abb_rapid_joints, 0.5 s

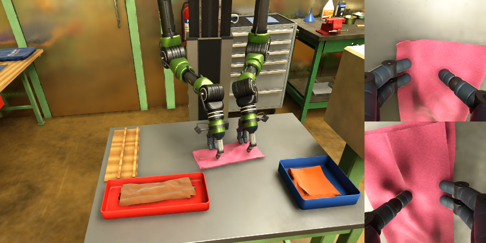R joints -28 7 82 -11 -51 -163, 521 -3 868, -1 0 -100, -97 -26 1, 37, tips 0 -27 145, 12 27 146, -12 27 146. L joints -19 -4 94 -24 -58 -139, 483 124 868, -1 -1 -100, 97 26 -1, 37, tips 0 27 145, 12 -27 146, -12 -27 146. Torso joints 762. Base. Camera 1372 -87 1560, -84 -5 -54, -3 100 -4
T_ROB_R: MoveAbsJ [-28.1,6.9,81.9,-10.7,-50.6,-163.1], vmax, fine, tool0;
T_ROB_R: g_MoveTo 36.6;
T_ROB_R: Set_thumb [0.0,-26.5,144.5];
T_ROB_R: Set_index [11.5,27.2,145.8];
T_ROB_R: Set_middle [-11.5,27.1,145.8];
T_ROB_L: MoveAbsJ [-18.7,-3.8,94.2,-24.4,-58.5,-139.1], vmax, fine, tool0;
T_ROB_L: g_MoveTo 37.0;
T_ROB_L: Set_thumb [0.0,27.3,144.9];
T_ROB_L: Set_index [11.5,-27.1,146.0];
T_ROB_L: Set_middle [-11.5,-26.7,146.1];
Set_torso [762.3];
Set_base [0.0,0.0,0.0];

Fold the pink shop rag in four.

T_ROB_R: MoveAbsJ [-28.1,6.8,81.8,-10.7,-50.4,-163.0], vmax, fine, tool0;
T_ROB_R: g_MoveTo 16.5;
T_ROB_R: Set_thumb [0.0,-16.8,143.4];
T_ROB_R: Set_index [11.5,18.1,144.8];
T_ROB_R: Set_middle [-11.5,17.9,144.7];
T_ROB_L: MoveAbsJ [-18.7,-3.9,93.9,-24.4,-58.3,-139.0], vmax, fine, tool0;
T_ROB_L: g_MoveTo 20.7;
T_ROB_L: Set_thumb [0.0,19.6,143.7];
T_ROB_L: Set_index [11.5,-19.7,145.4];
T_ROB_L: Set_middle [-11.5,-19.1,145.4];
Set_base [0.2,-0.1,0.0];
